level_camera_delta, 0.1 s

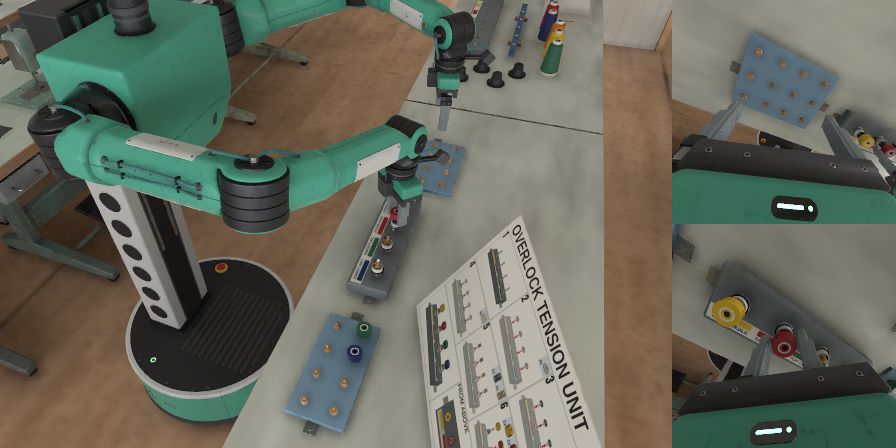R 123 772 813, 0 100 -1, 41 -1 -91, 35. L 251 679 1083, 0 100 0, -10 0 -99, 110. Base. Camera 848, -1 70 71, 100 2 0

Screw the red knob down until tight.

R499500499500489500500 L500500500500500500500 B500500500
